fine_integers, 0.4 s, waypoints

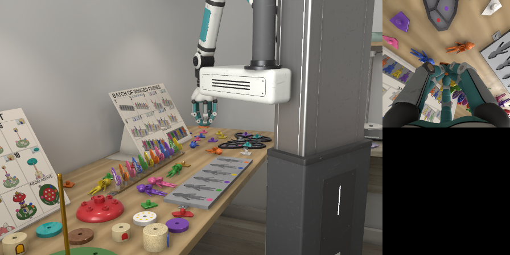R 494 -47 122, 0 1 -100, -39 92 1, 7, tips 0 -11 146, 11 -3 145, 7 10 145, -7 10 145, -11 -3 146. Base. Camera -652 801 407, 81 -55 -21, -57 -82 -2
49360,-4701,12182,-6240,30775,119,746,0,-1069,14562,1051,-322,14538,689,979,14548,-723,1022,14525,-1110,-349,14569,0,0,0

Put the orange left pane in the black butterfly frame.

49583,-16006,6358,-7304,30547,-35,0,0,416,13579,-951,309,13137,-605,-728,13146,475,-678,13176,977,254,13081,1,1,-1
